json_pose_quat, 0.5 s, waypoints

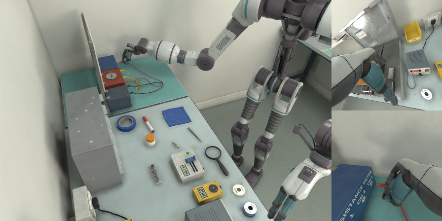R 358 -990 39, 49 -27 -83, -48 -88 0, 0, tips 24 43 134, 27 67 137, 9 56 78. L 755 393 320, 0 0 -100, -100 0 0, 119, tips 21 13 152, 30 -130 154, 6 -130 154. Base. Camera 1286 408 1088, -51 -52 -69, -70 71 -2
{"right": {"position": [0.358, -0.990, 0.039], "rotation": [0.072, 0.927, -0.236, 0.283], "gripper": 0.000, "thumb": [0.024, 0.043, 0.134], "index": [0.027, 0.067, 0.137], "middle": [0.009, 0.056, 0.078]}, "left": {"position": [0.755, 0.393, 0.320], "rotation": [0.000, 0.707, -0.707, 0.000], "gripper": 0.119, "thumb": [0.021, 0.013, 0.152], "index": [0.030, -0.130, 0.154], "middle": [0.006, -0.130, 0.154]}, "base": [0.000, 0.000, 0.000]}

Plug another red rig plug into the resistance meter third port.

{"right": {"position": [0.369, -0.994, 0.038], "rotation": [0.080, 0.917, -0.256, 0.294], "thumb": [0.024, 0.050, 0.131], "index": [0.028, 0.061, 0.133], "middle": [0.009, 0.055, 0.079]}, "base": [0.000, 0.000, 0.001]}
